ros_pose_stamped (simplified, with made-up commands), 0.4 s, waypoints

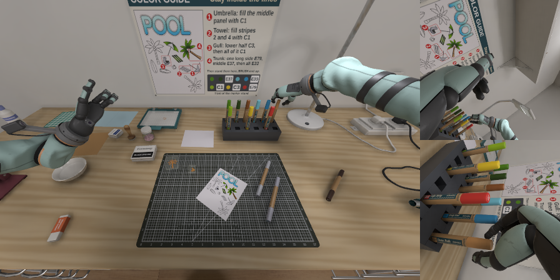R 791 -280 148, 55 -15 -82, 34 94 5, 14, tips 13 21 105, 13 59 106, 5 36 59. L 565 240 271, -23 -86 46, -97 18 -15, 0, tips 55 -80 67, 19 -57 83, 5 -59 87. Base. Head 0 23. Camera 276 0 430, 72 0 -69, 0 -100 0
right_pose: {position: {x: 0.7912, y: -0.2801, z: 0.1476}, orientation: {x: 0.173, y: 0.938, z: -0.026, w: 0.301}}
right_gripper: {position: 0.0142}
right_thumb: {thumb_x: 0.0132, thumb_y: 0.0210, thumb_z: 0.1049}
right_index: {index_x: 0.0133, index_y: 0.0592, index_z: 0.1060}
right_middle: {middle_x: 0.0050, middle_y: 0.0363, middle_z: 0.0592}
left_pose: {position: {x: 0.5647, y: 0.2398, z: 0.2705}, orientation: {x: 0.281, y: -0.439, z: 0.574, w: 0.631}}
left_gripper: {position: 0.0000}
left_thumb: {thumb_x: 0.0545, thumb_y: -0.0799, thumb_z: 0.0667}
left_index: {index_x: 0.0191, index_y: -0.0575, index_z: 0.0826}
left_middle: {middle_x: 0.0045, middle_y: -0.0595, middle_z: 0.0870}
base: {forward: 0.0000, left: 0.0000, turn_left: 0.000}
head: {pan: 0.001, tilt: 0.400}

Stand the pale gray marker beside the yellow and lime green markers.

right_pose: {position: {x: 0.7899, y: -0.2801, z: 0.1518}, orientation: {x: 0.174, y: 0.937, z: -0.023, w: 0.302}}
right_gripper: {position: 0.0152}
right_thumb: {thumb_x: 0.0133, thumb_y: 0.0197, thumb_z: 0.1049}
right_index: {index_x: 0.0132, index_y: 0.0593, index_z: 0.1059}
right_middle: {middle_x: 0.0050, middle_y: 0.0368, middle_z: 0.0617}
left_pose: {position: {x: 0.5648, y: 0.2396, z: 0.2705}, orientation: {x: 0.281, y: -0.440, z: 0.574, w: 0.631}}
left_thumb: {thumb_x: 0.0543, thumb_y: -0.0799, thumb_z: 0.0668}
left_index: {index_x: 0.0189, index_y: -0.0581, index_z: 0.0827}
left_middle: {middle_x: 0.0045, middle_y: -0.0598, middle_z: 0.0874}
base: {forward: -0.0002, left: -0.0001, turn_left: 0.000}
